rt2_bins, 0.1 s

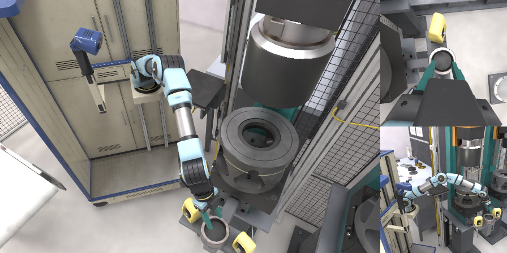R 282 -883 940, 21 -31 -93, -83 -55 0, 41. Camera 129 -1156 1789, 16 63 -76, 97 -25 0

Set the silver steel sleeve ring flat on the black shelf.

0 129 125 124 128 128 128 125
